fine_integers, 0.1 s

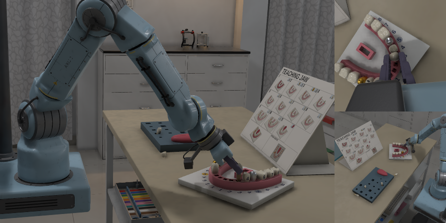R 540 -277 77, 68 -16 -72, -22 -98 0, 18. Base. Camera 41 -1372 494, 26 94 -23, 96 -26 3
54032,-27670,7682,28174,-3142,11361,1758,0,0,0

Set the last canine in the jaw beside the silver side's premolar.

54043,-27712,7092,28133,-3260,11380,1315,1,7,1
